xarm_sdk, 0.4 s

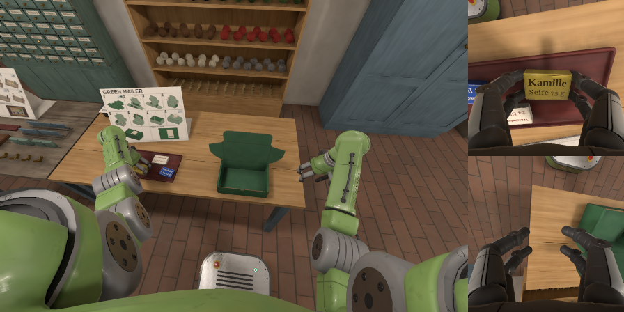R 482 -266 160, 8 14 -99, -18 97 13, 50, tips 18 -33 146, 18 33 147, -18 33 147, -18 -33 147. L 503 554 24, 0 0 -100, 16 99 0, 70, tips 18 46 147, 18 -41 146, -18 -41 146, -18 45 147. Base. Camera 105 10 809, 56 7 -82, 12 -99 0
right.set_servo_cartesian([481.6, -265.8, 159.5, 172.7, 6.2, -170.1])
right.set_gripper_position(337)
right.move_thumb(18.4, -33.0, 146.3)
right.move_index(18.4, 33.1, 146.6)
right.move_middle(-18.4, 32.6, 146.7)
right.move_ring(-18.4, -33.0, 146.8)
left.set_servo_cartesian([502.9, 554.3, 23.9, 179.9, 0.1, 170.8])
left.set_gripper_position(475)
left.move_thumb(18.3, 45.7, 146.7)
left.move_index(18.4, -40.8, 146.4)
left.move_middle(-18.4, -41.2, 146.4)
left.move_ring(-18.4, 45.1, 146.8)
base.move(0.0, 0.0, 0.0)

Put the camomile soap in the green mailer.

right.set_gripper_position(336)
right.move_index(18.4, 32.8, 146.5)
right.move_middle(-18.4, 32.5, 146.7)
right.move_ring(-18.4, -32.4, 146.8)
left.set_servo_cartesian([503.1, 553.7, 47.2, 180.0, 0.1, 170.8])
left.set_gripper_position(374)
left.move_thumb(18.3, 37.3, 146.4)
left.move_index(18.4, -26.8, 144.5)
left.move_middle(-18.4, -27.3, 144.6)
left.move_ring(-18.4, 29.0, 144.8)
base.move(-0.1, -0.1, 0.0)
